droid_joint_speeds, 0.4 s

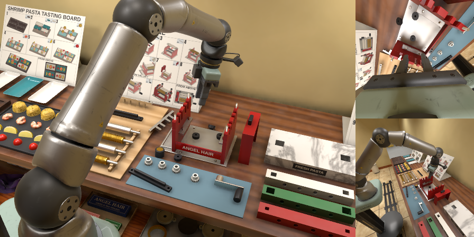R joints 12 43 -4 74 10 70 39, 625 -119 178, -9 15 -98, -85 -53 0, 34. Torso joints 589. Base. Camera -286 -372 777, 76 28 -59, 35 -94 2

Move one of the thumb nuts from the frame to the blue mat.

[-0.01, 0.05, 0.00, -0.05, 0.01, 0.00, 0.06, 0.69, 0.000, 0.000, 0.000, 0.000]
